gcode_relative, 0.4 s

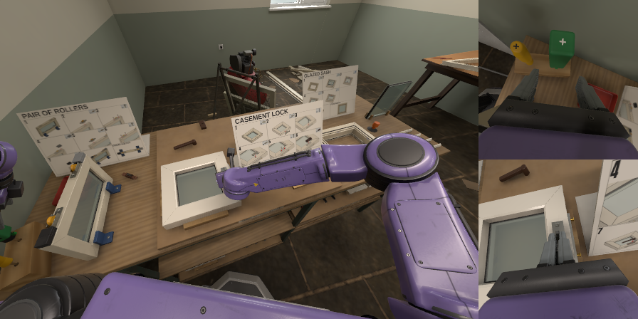R 499 118 963, 63 33 -71, 45 -89 -1, 8. L 210 707 1054, -36 43 -83, 77 63 -1, 74. Base. Head 8 49. Camera 127 11 1496, 65 9 -76, 14 -99 0

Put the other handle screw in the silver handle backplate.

T1 G91 G1 X0.1 Y0.2 Z-2.2 A0.5 B0.1 C0.0 S22.8
